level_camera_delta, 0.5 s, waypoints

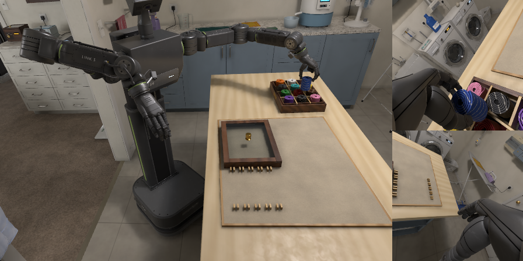R -149 453 650, 0 100 0, 65 0 -76, 81, tips 13 -10 103, 18 89 104, 3 90 105, -11 90 102, -24 88 86. L 524 571 1186, 0 100 0, -89 0 46, 44, tips 12 -10 104, 20 -67 105, 5 -66 105, -9 -36 47, -18 -35 43. Base. Camera 723, -4 59 81, 100 7 0

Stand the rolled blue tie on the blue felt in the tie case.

R500500500 L549518659501495500485t501488499i499506499m500506499r500500500l500500500 B500500500
